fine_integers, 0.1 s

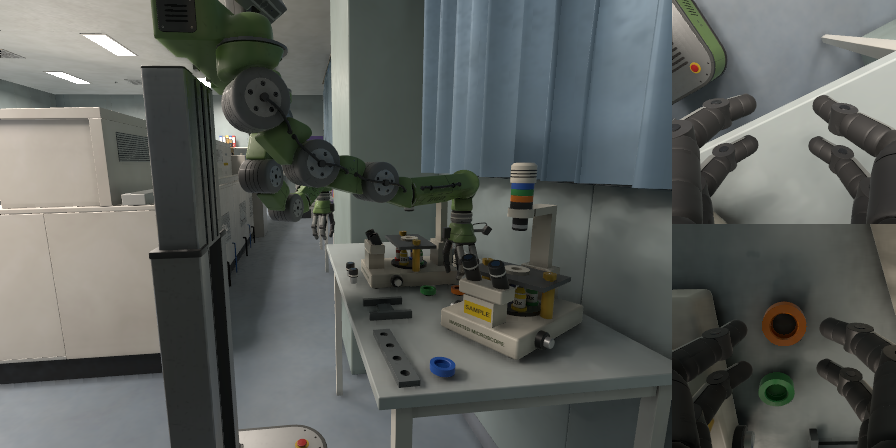R 627 26 871, 0 -1 -100, 1 -100 1, 54, tips 18 -35 147, 18 35 146, -18 35 147, -18 -35 146. L 260 513 896, 0 0 -100, 49 87 0, 42, tips 19 29 146, 18 -29 146, -18 -29 146, -18 29 147. Base. Camera 164 -934 1195, 10 98 -17, 99 -10 -2
62661,2637,87053,31361,89,9,5397,1847,-3501,14673,1842,3496,14641,-1842,3481,14654,-1842,-3488,14606,25971,51342,89610,8019,30370,-44,4168,1887,2879,14644,1843,-2889,14631,-1842,-2891,14611,-1842,2908,14670,0,0,0

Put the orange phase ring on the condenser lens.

62750,2653,86458,31358,91,12,5443,1852,-3497,14676,1842,3544,14644,-1842,3513,14659,-1842,-3555,14604,25985,51345,89571,8022,30371,-49,4175,1887,2924,14597,1842,-2937,14634,-1842,-2919,14617,-1842,2929,14617,-9,-2,0
